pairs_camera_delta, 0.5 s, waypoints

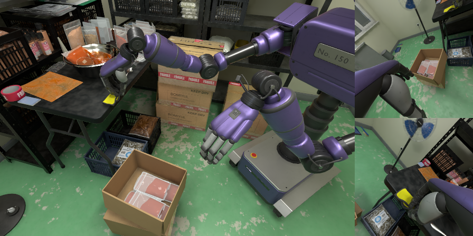R -339 -149 1078, 2 68 74, -100 0 2, 0, tips 26 69 217, 37 97 219, 7 95 219, -22 91 213, -48 95 191. L 208 120 878, 7 69 72, 86 -40 31, 168, tips 26 19 216, 37 -182 218, 7 -183 219, -22 -184 213, -49 -181 180. Camera 1402, 3 -73 -68

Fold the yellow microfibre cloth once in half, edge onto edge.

R: position x=-9 y=+0 z=+4 rotation rx=+0.4 ry=+0.7 rz=-0.6 grip=-1 thumb thumb_x=+0 thumb_y=+0 thumb_z=+0 index index_x=+0 index_y=+1 index_z=+1 middle middle_x=+0 middle_y=+0 middle_z=+0 ring ring_x=+0 ring_y=+0 ring_z=+0 little little_x=+0 little_y=+0 little_z=+0 | L: position x=+0 y=+0 z=+0
